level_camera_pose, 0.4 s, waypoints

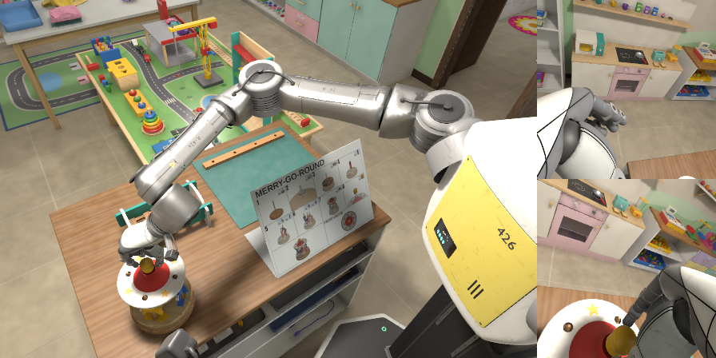R -275 778 431, 1 100 2, -100 1 -1, 23, tips 14 23 134, 16 78 135, 7 47 79, -11 43 71. L -137 450 105, -24 67 70, 78 -30 55, 104, tips 9 10 133, 25 -112 135, 7 -113 135, -11 -113 131. Base. Camera 1009, 2 73 68, 100 -3 0
R431694358501600502400501499023t500500500i500500500m500500500r500500500 L466613276476567570578470555104t500500500i500500500m500500500r500500500 B500500500

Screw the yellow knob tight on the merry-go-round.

R431694358500600500406500465015t501505500i500493500m500500501 L466613277476567570578470555104
